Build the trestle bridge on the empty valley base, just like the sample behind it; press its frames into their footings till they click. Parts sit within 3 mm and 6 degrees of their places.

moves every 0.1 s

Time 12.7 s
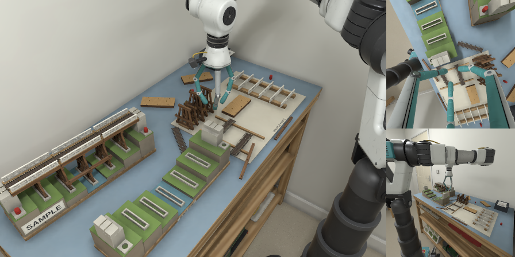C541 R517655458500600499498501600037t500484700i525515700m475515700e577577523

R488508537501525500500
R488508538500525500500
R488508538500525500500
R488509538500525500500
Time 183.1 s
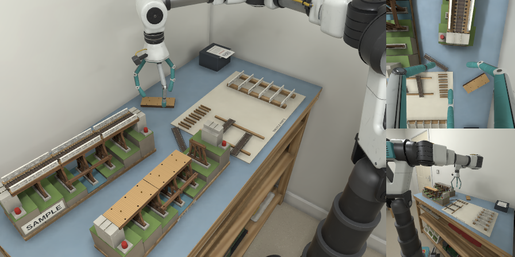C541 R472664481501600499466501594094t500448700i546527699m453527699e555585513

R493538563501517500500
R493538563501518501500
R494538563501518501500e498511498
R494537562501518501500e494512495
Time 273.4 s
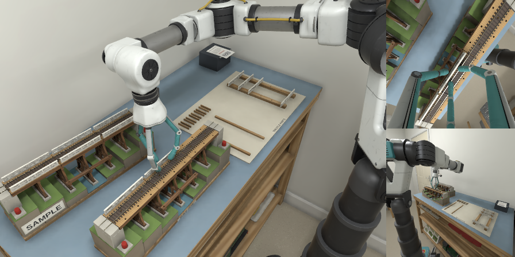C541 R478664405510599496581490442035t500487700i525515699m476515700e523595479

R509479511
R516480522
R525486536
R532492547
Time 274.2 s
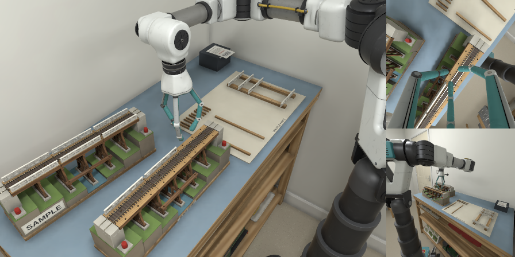C541 R495660431508600497581492442035t500487700i525515699m476515700e541591502

R542504561
R542505561501501501500
R541505562
R541506562501501501500
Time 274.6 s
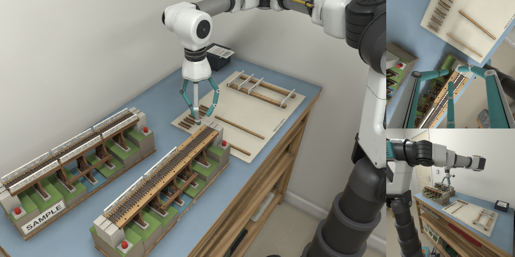C541 R508662451506600497581493441035t500487700i525515699m476515700e561588516

R541507561
R541510561501500501500
R541512560
R541515561501501501500
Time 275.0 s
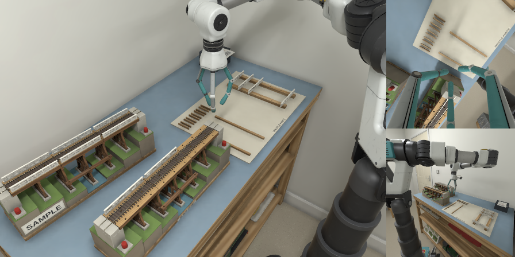C541 R520665471505600498581495441035t500487700i525515699m476515700e584581524

R541516560501501501500
R540517560e566474505
R540517560501500501500e563475501
R540517560501500502500e559477497
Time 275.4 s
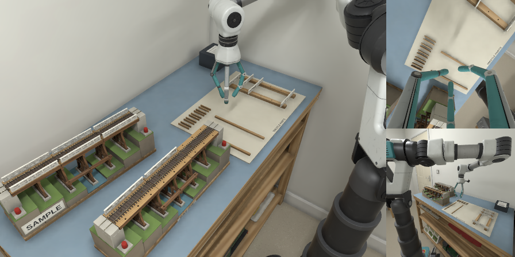C541 R532671490504600498580496441035t500487700i525515699m476515700e605572526

R540517560e556477495
R541517560501501502500
R541517560
R540517560
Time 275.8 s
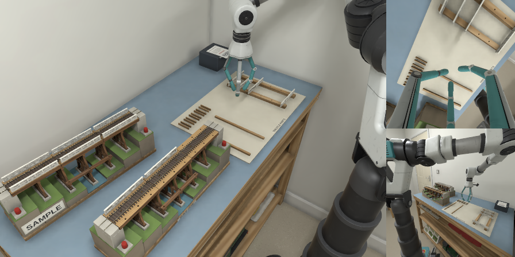C541 R545677509502600499580497440035t500487700i525515699m476515700e621565524

R540517560501501501500e534488491
R540517561501501502500e530493491
R540517560e527497492
R540517559e523499493
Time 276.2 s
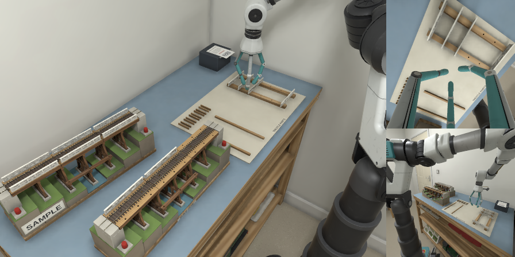C541 R558683529501600499579499439035t500487700i525515699m476515700e631562521

R537516555501500501500e518503495
R533516550
R528515543
R523515534
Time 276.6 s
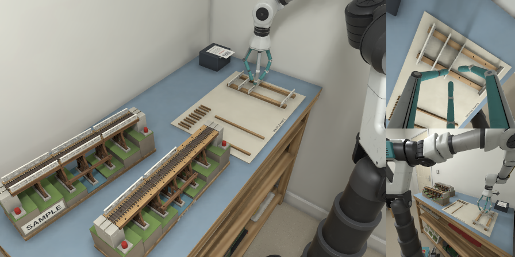C541 R568688545500600499579500439035t500487700i525515699m476515700e636562520

R515514522
R508513512
R503509504
R501505500
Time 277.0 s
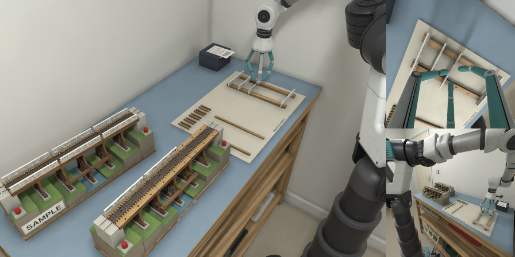C541 R571692550500600500580500439035t500487700i525515699m476515700e636564520

hold
hold
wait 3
R498499498
hold
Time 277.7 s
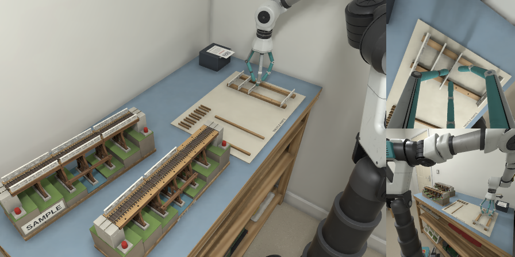C541 R571693550500600500579500439035t500487700i525515699m476515700e636564520

hold
hold
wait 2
R498500499
R497502499
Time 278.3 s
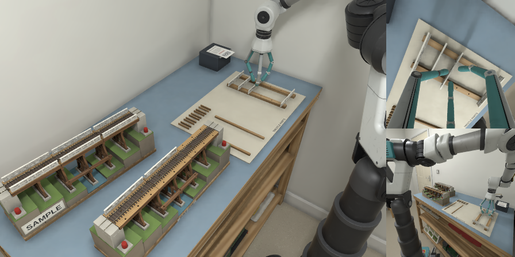C541 R570693550500600500580500439035t500487700i525515699m476515700e635564520

R497505499
R498506499
R499506498
R500506498
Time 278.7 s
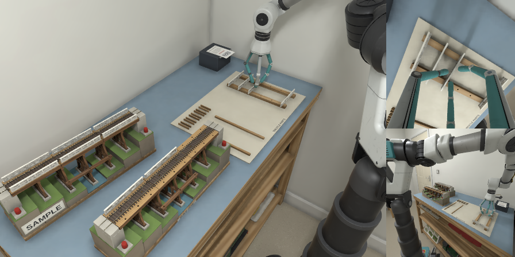C541 R570695550500600500579500439035t500487700i525515699m476515700e634565521

R500506498
R500506499
R500504499
R500502499
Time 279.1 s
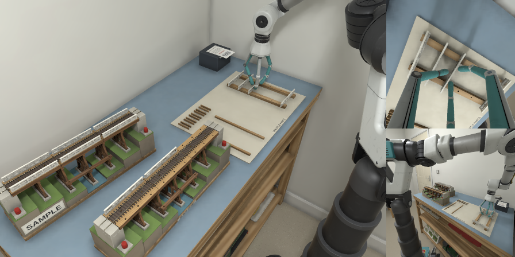C541 R570697550500600500579500439035t500487700i525515699m476515700e633566522

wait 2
R500499498
hold
Rt500507499i496498501m504497501
hold
Rt500507499i496498501m504497501
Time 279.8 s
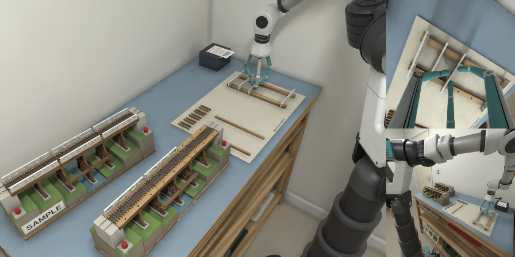C541 R570698550500600500579500439027t500493699i523513700m478513700e633566522

Rt500506499i495497500m506497500
Ri495497500m506497499
Rt500503499i494496499m506496499
Rt500504498i494496499m507495498
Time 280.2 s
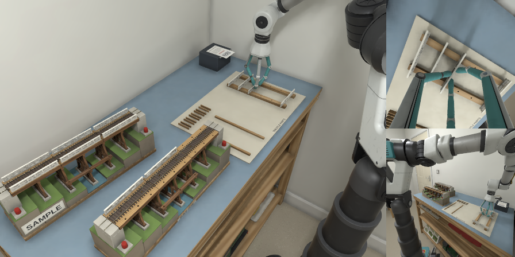C541 R570698550500600500579500439016t500497699i517511700m484510700e633566522

Rt500505498i494495499m506494498
Rt500506497i494494498m506493497
Rt500507497i494493498m505492498
Rt500508497i495492498m504491498
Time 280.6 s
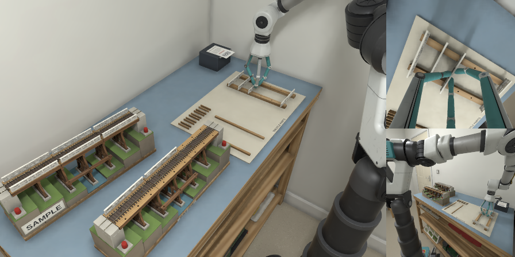C541 R570698550500600500579500439011t500497698i513509700m487509699e633566522

Ri496492498m503491499
hold
hold
R499493499
R499487498e504502499
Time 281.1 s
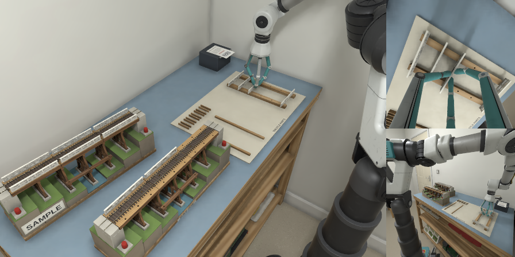C541 R570697550500600500580500439010t500496698i513508700m487508700e633566522

R497479495
R494473490
R488471479
R481472467
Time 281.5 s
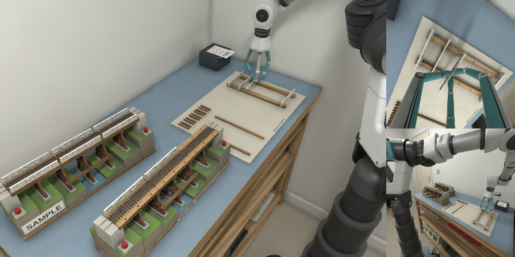C541 R567689546500600500579500439010t500496698i512508700m487507700e636564520

R474474455e494494501
R469476447e489498503
R466477442
R465477440499501499500
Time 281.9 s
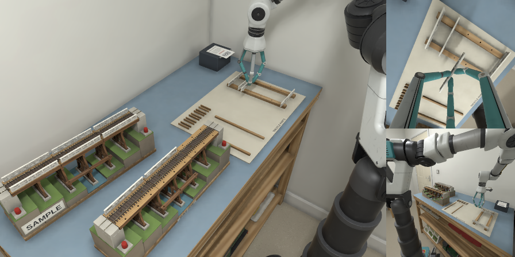C541 R558682530500600500579500439010t500496698i512508700m487507700e634561520

R464477439
R464478438
R464478438499500499500e471512509
R465478438e468516509
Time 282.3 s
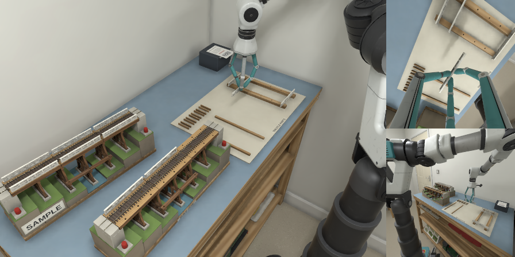C541 R546675511501600500579499439010t500496698i512508700m487507700e626562523

R465477439
R465477439499500499500
R464478439
R464478439
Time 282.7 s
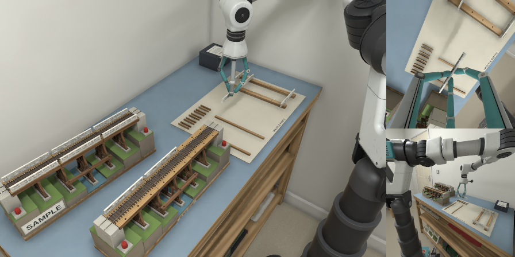C541 R535668492502600499579498439010t500496698i512508700m487507700e614568526

R465478439
R465478439499500499500
R465479438
R465481438
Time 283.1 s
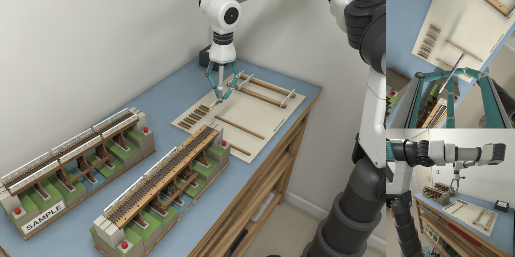C541 R523662473503600498579497439010t500496698i512508700m487507700e595576526

R464484438
R465487437499500499500e432523482
R464491437
R465494438
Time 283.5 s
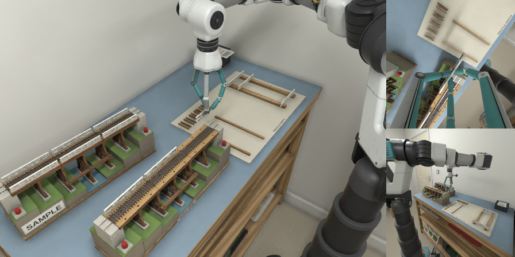C541 R511658454504600497579495439010t500496698i512508700m487507700e572584521

R467496442
R471497447
R476500455
R481503463
